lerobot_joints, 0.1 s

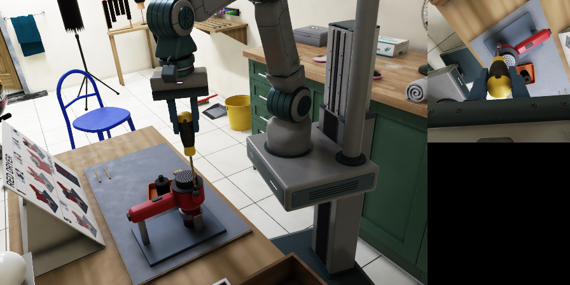R joints -26 12 13 89 -3 80 142, 431 278 327, 0 0 -100, 98 -22 0, 31. Torso joints 480. Base. Camera 514 949 647, -18 -86 -48, -96 25 -9
{"j1.pos": -26.1, "j2.pos": 11.6, "j3.pos": 13.0, "j4.pos": 88.9, "j5.pos": -2.9, "j6.pos": 79.6, "j7.pos": 141.9, "grip.pos": 28, "t1.pos": 480.1, "forward.pos": 0.0, "left.pos": 0.0, "turn_left.pos": 0.0}

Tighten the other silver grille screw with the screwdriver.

{"j1.pos": -26.3, "j2.pos": 11.8, "j3.pos": 12.8, "j4.pos": 88.9, "j5.pos": -3.0, "j6.pos": 79.8, "j7.pos": 143.7, "grip.pos": 20, "t1.pos": 479.9, "forward.pos": 0.0, "left.pos": 0.1, "turn_left.pos": 0.0}
